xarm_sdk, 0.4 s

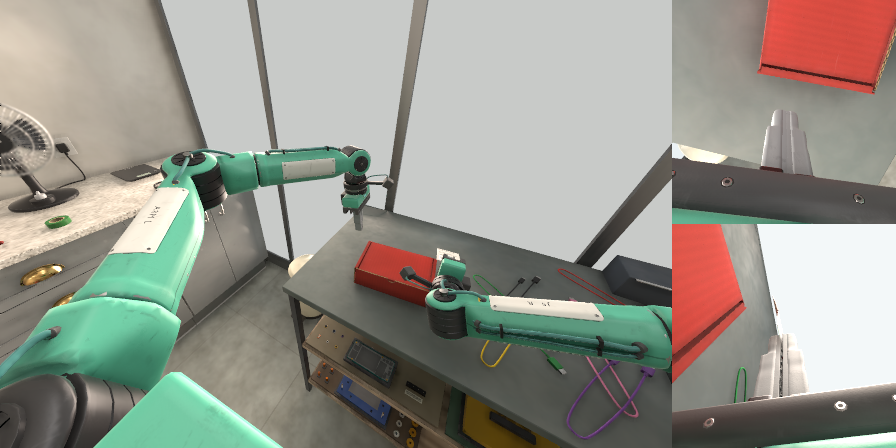R 664 -39 122, 98 0 -20, 20 0 98, 0. L 690 227 142, 1 -13 -99, -100 -3 0, 0. Base. Camera 135 39 548, 74 36 -57, 44 -90 0
right.set_servo_cartesian([663.7, -39.2, 122.5, 101.5, -0.1, 90.1])
right.set_gripper_position(2)
left.set_servo_cartesian([690.1, 226.9, 141.6, -179.8, -7.4, -88.5])
left.set_gripper_position(0)
base.move(0.0, 0.0, 0.0)

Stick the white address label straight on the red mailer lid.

right.set_servo_cartesian([629.1, 57.3, 111.7, 100.3, -0.4, 91.2])
right.set_gripper_position(0)
left.set_servo_cartesian([690.4, 227.5, 142.3, -179.8, -7.4, -88.5])
